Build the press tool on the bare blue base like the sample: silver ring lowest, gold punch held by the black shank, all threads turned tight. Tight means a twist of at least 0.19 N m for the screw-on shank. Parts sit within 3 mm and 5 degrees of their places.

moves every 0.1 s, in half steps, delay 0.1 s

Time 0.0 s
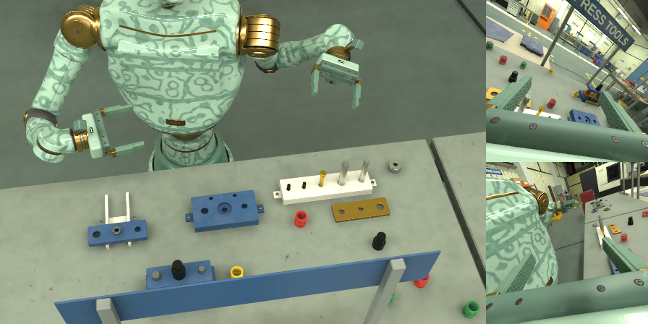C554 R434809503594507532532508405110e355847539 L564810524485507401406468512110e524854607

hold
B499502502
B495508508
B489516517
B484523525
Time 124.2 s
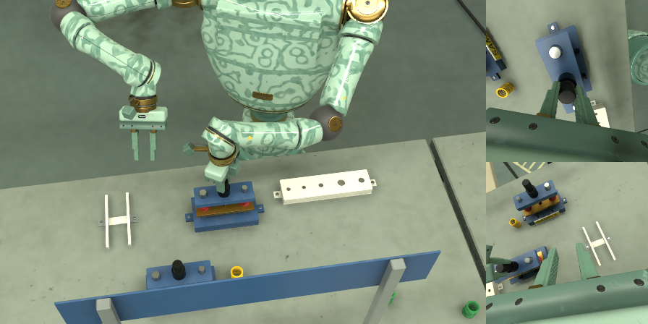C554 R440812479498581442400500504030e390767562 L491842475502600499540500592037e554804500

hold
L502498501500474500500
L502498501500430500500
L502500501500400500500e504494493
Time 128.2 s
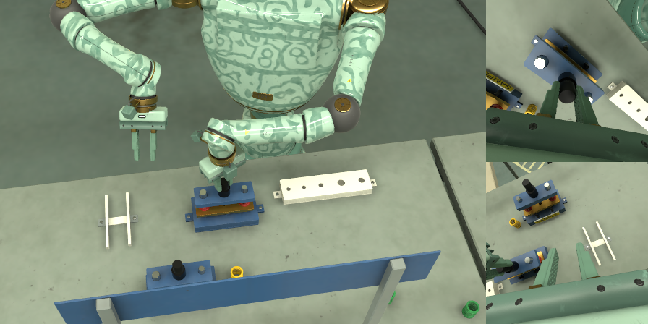C554 R440812479498581442400500504030e389768562 L491841474501600499589499545024e560781489

L500500500500610500500
L500500500500610500500e499526507
L500500500500610500500
L500500500500610500500
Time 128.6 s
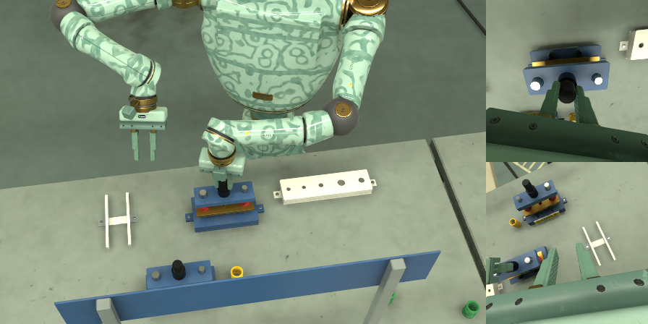C554 R440812479498581442400500504030e389768562 L491841474502600499589498455024e560786490

L500500500500610500500
L500500500500610500500
L499500502501610498500
L499500502501610498500
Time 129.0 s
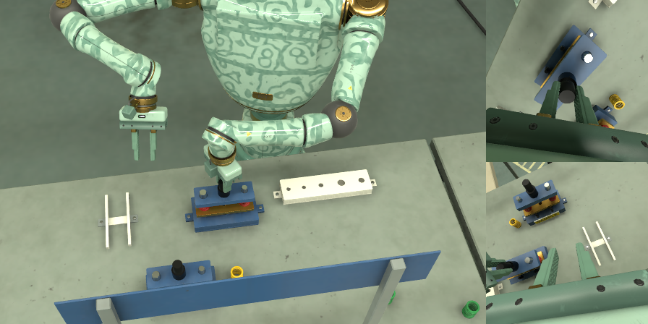C554 R440812479498581442400500504030e389768562 L491841474502600499538498407024e559789491

L500500500501612498500e496522510
L502500501500610500500
L500500503500610500500
L499500502501612498500
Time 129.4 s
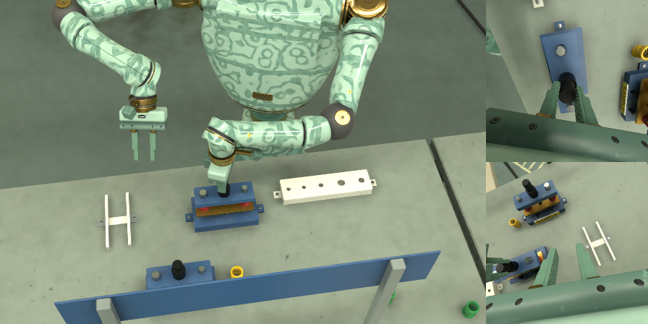C554 R440812479498581442400500504030e389768562 L491841474502600499456499410024e559794493

L499500502501610498500
L502500501501610498500
L502500501501610498500
L500500500501610498500e492518512
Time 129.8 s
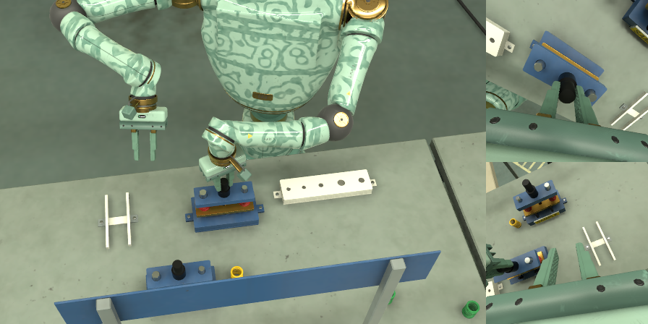C554 R440812479498581442400500504030e389768562 L491841474502600499404501471024e558796494

L500500500501610498500
L500500503500610500500
L500500503500610500500
L500500500501612498500
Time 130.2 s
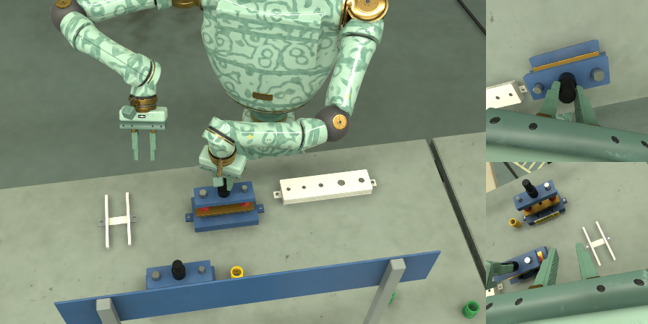C554 R440812479498581442400500504030e389768562 L491842474502600499414502551024e557800497

L502500501501612498500
L502500501501610498500e491514513
L500500500501610498500
L500500500500610500500
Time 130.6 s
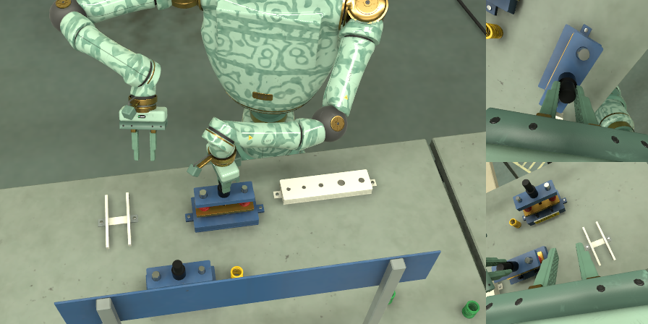C554 R440812479498581442400500504030e389768562 L491842475502600499480501598024e555803499

L502500501500610500500
L500500500501586498500
L500500500500542500500
L502500501500510500500
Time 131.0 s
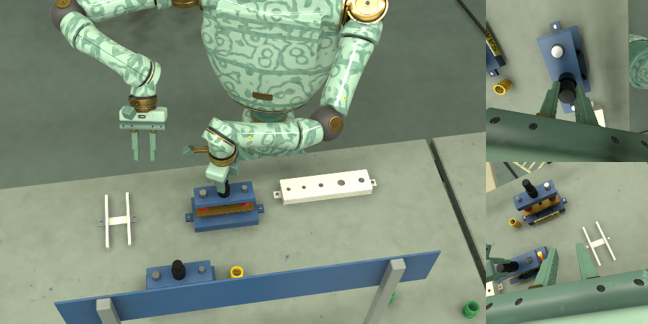C554 R440812479498581442400500504030e389768562 L491842475502600499538500592024e555804500

hold
hold
L500500500500500500513
hold
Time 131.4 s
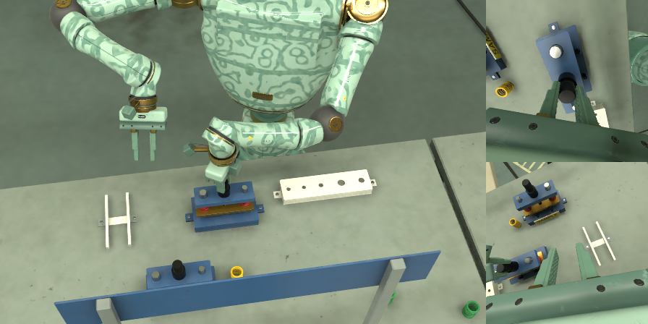C554 R440812479498581442400500504030e389768562 L491842475502600499539500592037e555804500

hold
hold
L500498503500476500500
L500498503500434500500e500496497
L500498500500404500500
